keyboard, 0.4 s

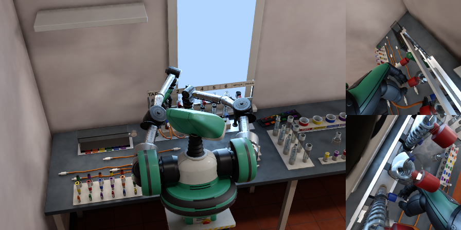R 27 1394 1698, -62 78 -2, 78 62 -4, 6, tips 14 38 123, 25 59 127, 6 60 126, -10 43 56, -22 42 51. L -50 1283 1687, 31 95 -7, 91 -27 31, 7, tips 11 -36 123, 23 -58 126, 6 -58 126, -10 -43 56, -22 -41 51. Base. Camera 1520, -1 62 79, 100 2 0

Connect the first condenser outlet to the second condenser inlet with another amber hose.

R> x6 L> d2 r3 w2 i1 j2 x7
